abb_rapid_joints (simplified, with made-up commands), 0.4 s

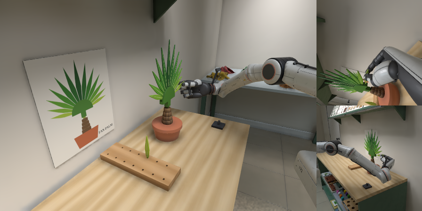R joints 62 80 43 53 119 -56, 615 -459 1021, 36 89 27, 93 -33 -16, 0, tips 22 56 176, 24 75 178, 9 64 89, -15 61 79, -31 60 72. Torso joints 539. Base. Camera 490 480 1315, 24 -88 -40, -96 -26 -1
MoveAbsJ [62.2,79.8,43.5,53.1,119.0,-56.3], v10, fine, tool0;
g_MoveTo 0.0;
Set_thumb [22.1,56.1,176.1];
Set_index [24.2,75.4,178.1];
Set_middle [9.0,64.1,89.0];
Set_ring [-14.7,60.7,79.4];
Set_little [-31.5,59.9,71.8];
Set_torso [538.8];
Set_base [0.0,0.0,0.0];

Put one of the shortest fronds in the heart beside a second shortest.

MoveAbsJ [62.0,79.6,44.0,52.8,119.1,-56.5], v10, fine, tool0;
Set_thumb [24.7,71.9,170.9];
Set_index [26.3,59.7,172.1];
Set_middle [9.0,64.1,88.8];
Set_ring [-14.3,60.4,79.2];
Set_little [-30.8,59.9,71.7];
